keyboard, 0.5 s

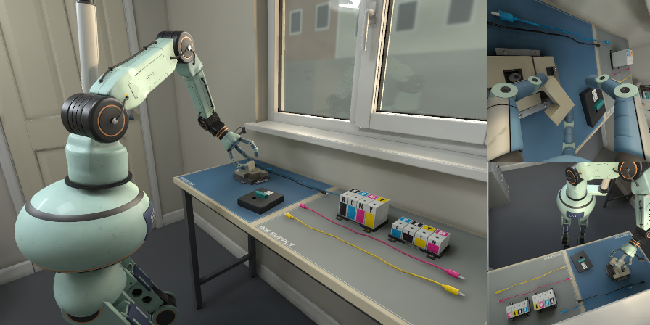R 17 357 1126, 70 66 -29, -4 -36 -93, 72, tips 0 -46 146, 33 19 146, -42 25 147. Base. Camera 458, -1 31 95, 100 3 0

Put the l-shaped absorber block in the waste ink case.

> d23 f2 s6 i3 e20 j3 x15
